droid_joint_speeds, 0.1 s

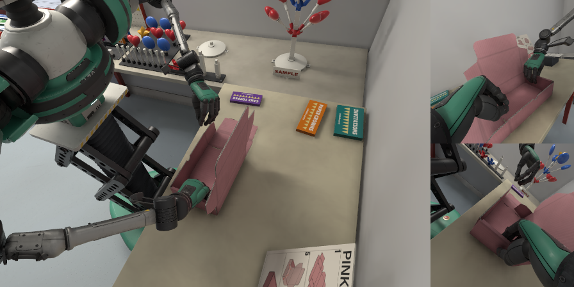R joints 85 50 -116 97 -54 34 106, 410 -113 45, 1 6 -100, -3 100 6, 4, tips 14 39 123, 20 58 125, 4 58 124, -13 57 121, -28 56 109. L joints -8 79 -29 133 28 -9 57, 348 127 132, 9 -55 -83, -87 36 -33, 0, tips 14 -36 125, 21 -47 124, 4 -50 125, -12 -51 122, -27 -53 110. Torso joints 310. Base. Camera 670 -374 773, -30 53 -79, 92 37 -11

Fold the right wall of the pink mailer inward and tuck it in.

[-0.02, 0.05, 0.01, 0.01, 0.01, 0.05, -0.10, 1.00, 0.000, 0.000, 0.000, 0.000, 0.000, 0.000, 0.000, 0.000, 0.000, 0.000, 0.000, 0.000, 0.000, 0.000, 0.000, -1.57, 0.16, 1.31, -0.21, -0.23, 0.87, -0.04, 1.00, 0.000, 0.000, 0.000, 0.000, 0.000, 0.000, 0.000, 0.000, 0.000, 0.000, 0.000, 0.000, 0.000, 0.000, 0.000, 0.000, 0.000, 0.000, 0.00]
